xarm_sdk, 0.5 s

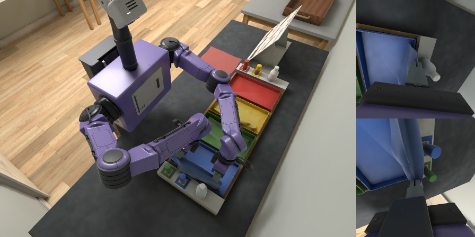R 368 -120 940, -23 -31 -92, 6 -95 30, 2. L 553 -123 940, -1 -31 -95, -1 -95 31, 2. Base. Camera 600 -436 1800, -33 45 -83, 83 56 -3
right.set_servo_cartesian([367.5, -119.9, 939.8, 161.8, 14.0, -0.8])
right.set_gripper_position(18)
left.set_servo_cartesian([552.9, -122.5, 940.2, 162.0, 0.1, -0.9])
left.set_gripper_position(14)
base.move(0.0, 0.0, 0.0)

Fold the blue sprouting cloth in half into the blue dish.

right.set_servo_cartesian([367.7, -100.0, 931.6, 161.8, 14.0, -0.9])
right.set_gripper_position(0)
left.set_servo_cartesian([553.4, -101.5, 931.9, 161.9, 0.0, -0.9])
left.set_gripper_position(0)
base.move(0.2, 0.0, 0.0)
